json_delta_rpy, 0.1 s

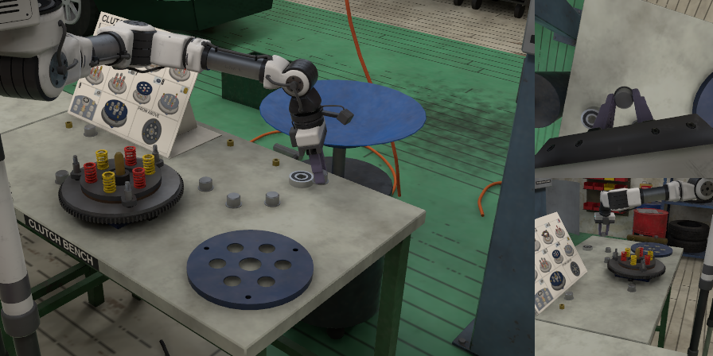R 804 -95 81, 17 -17 -97, -71 -70 0, 30. Base. Camera -91 -1151 820, 51 71 -48, 82 -57 1

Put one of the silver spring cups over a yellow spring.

{"arm": {"position": {"x": -17.0, "y": 14.0, "z": 4.3}, "rotation": {"roll": -0.3, "pitch": -0.1, "yaw": -4.2}, "grip": 0.19}}
